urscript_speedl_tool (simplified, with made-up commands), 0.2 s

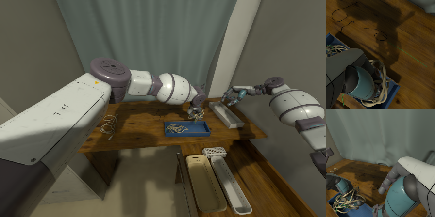R 436 395 638, -66 72 -22, -40 -8 91, 16, tips 21 33 153, 23 84 155, 9 54 93. L 281 515 623, 71 70 1, 61 -62 -49, 0, tips 17 -62 151, 31 -55 152, 6 -68 157. Base. Head 0 35. Camera 751, 0 58 81, 100 0 0

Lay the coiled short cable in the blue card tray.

right: speedl(in_tool([0.000, 0.000, 0.000, 0.00, 0.00, 0.00]), a=5)
right: rq_move(220)
right: set_thumb([0.000, 0.000, 0.000])
right: set_index([0.000, 0.000, 0.000])
right: set_middle([0.000, 0.000, 0.000])
left: speedl(in_tool([-0.015, -0.050, 0.057, 0.38, -0.21, 0.01]), a=5)
left: rq_move(255)
left: set_thumb([0.000, 0.000, 0.000])
left: set_index([0.000, 0.000, 0.000])
left: set_middle([0.000, 0.000, 0.000])
set_base([0.000, 0.000, 0.00])
set_head([0.00, 0.00])
